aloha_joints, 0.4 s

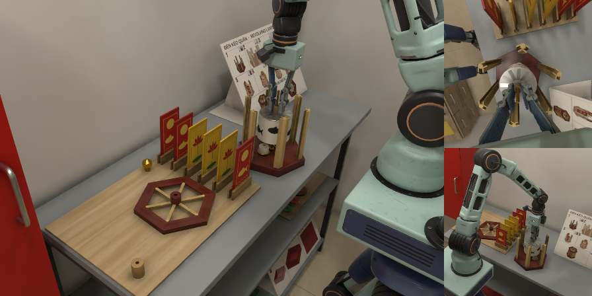R joints -7 24 -33 116 17 46 49, 427 -149 997, -1 0 -100, 100 9 -1, 17. Torso joints 405. Base. Camera -48 745 1501, 50 -67 -55, -79 -61 4
[-0.130, 0.410, -0.575, 2.019, 0.300, 0.800, 0.857, 0.12, 0.405, 0.000, 0.000, 0.000]

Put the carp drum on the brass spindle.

[-0.131, 0.409, -0.575, 2.020, 0.300, 0.799, 0.857, 0.24, 0.405, 0.000, 0.000, 0.000]
